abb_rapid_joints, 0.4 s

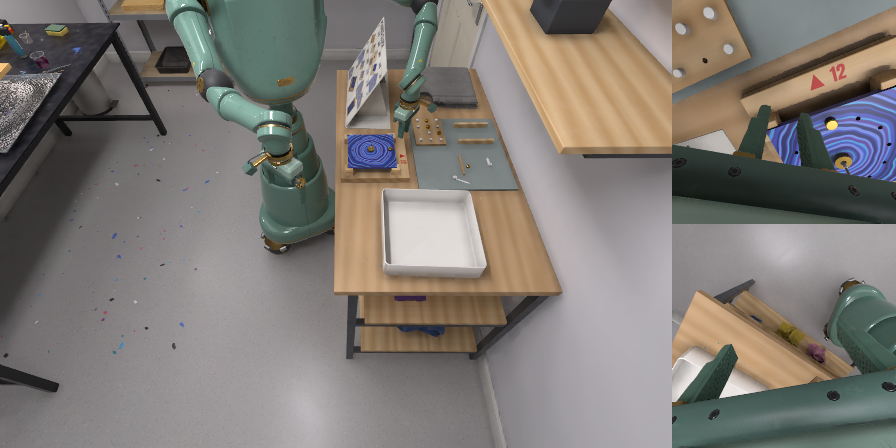R joints 65 3 -32 45 75 -127 -51, 598 -153 1058, 0 0 -100, -89 -45 0, 110. L joints 55 64 -88 99 88 -74 -88, 369 369 902, -1 0 -100, 51 -86 -1, 30. Torso joints 472. Base. Camera 1249 -270 1797, -54 22 -82, 39 92 -2
T_ROB_R: MoveAbsJ [65.2,2.6,-32.3,45.2,75.3,-127.2,-50.8], vmax, fine, tool0;
T_ROB_R: g_MoveTo 110.0;
T_ROB_L: MoveAbsJ [54.7,64.3,-87.7,99.4,87.8,-73.8,-88.0], vmax, fine, tool0;
T_ROB_L: g_MoveTo 30.5;
Set_torso [471.7];
Set_base [0.0,0.0,0.0];

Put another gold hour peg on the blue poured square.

T_ROB_L: MoveAbsJ [49.4,75.1,-86.2,94.3,91.9,-63.8,-84.1], vmax, fine, tool0;
Set_base [0.0,0.1,0.0];
